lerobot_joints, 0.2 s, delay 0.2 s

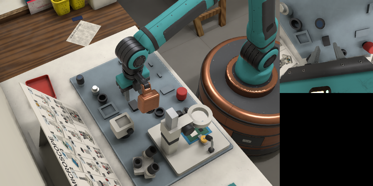R joints -3 13 95 0 72 -86, 776 36 83, 0 0 -100, -100 2 0, 44. Camera 1164 743 1183, -30 -51 -80, -85 53 -2
{"j1.pos": -2.9, "j2.pos": 12.7, "j3.pos": 94.5, "j4.pos": -0.1, "j5.pos": 72.5, "j6.pos": -86.0, "grip.pos": 40}

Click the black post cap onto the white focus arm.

{"j1.pos": -3.2, "j2.pos": 13.5, "j3.pos": 97.3, "j4.pos": -0.1, "j5.pos": 69.0, "j6.pos": -85.8, "grip.pos": 38}
